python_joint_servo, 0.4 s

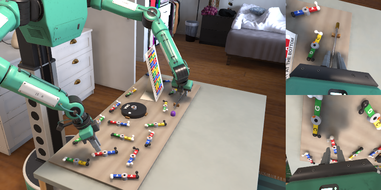R joints 78 66 -119 102 69 -31 11, 536 -383 65, 30 22 -93, -58 81 0, 21. L joints 77 15 -124 53 78 -75 -41, 702 278 36, 0 53 -85, 100 0 0, 21. Torso joints 776. Base. Camera 1040 -1094 770, -35 81 -48, 91 41 3
right.servo_j([1.357, 1.156, -2.071, 1.782, 1.197, -0.539, 0.192])
right.gripper.move(0.021)
left.servo_j([1.342, 0.253, -2.170, 0.917, 1.354, -1.302, -0.708])
left.gripper.move(0.021)
torso.move(0.776)
base.move(0.000, 0.000, 0.000)

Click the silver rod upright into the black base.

left.servo_j([1.327, 0.245, -2.168, 0.897, 1.349, -1.293, -0.711])
